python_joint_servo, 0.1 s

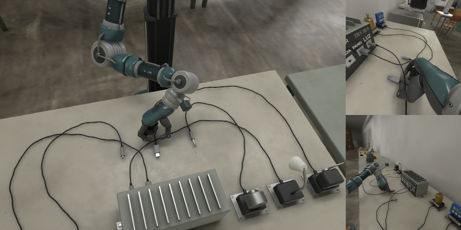R joints 20 24 -35 102 -14 -113 134, 518 -231 29, 45 -8 -89, -20 -98 -1, 14, tips 17 26 106, 18 68 108, 6 43 74, -10 40 66, -21 40 59. Torso joints 778. Base. Camera 896 -362 807, -49 24 -84, 35 93 6
arm.servo_j([0.351, 0.425, -0.617, 1.787, -0.243, -1.967, 2.344])
arm.gripper.move(0.014)
arm.move_thumb(0.017, 0.026, 0.106)
arm.move_index(0.018, 0.068, 0.108)
arm.move_middle(0.006, 0.043, 0.074)
arm.move_ring(-0.010, 0.040, 0.066)
arm.move_little(-0.021, 0.040, 0.059)
torso.move(0.778)
base.move(0.000, 0.000, 0.000)

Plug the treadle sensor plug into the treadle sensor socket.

arm.servo_j([0.362, 0.411, -0.617, 1.727, -0.245, -1.923, 2.350])
arm.move_thumb(0.017, 0.027, 0.106)
arm.move_ring(-0.010, 0.040, 0.065)
arm.move_little(-0.021, 0.039, 0.059)
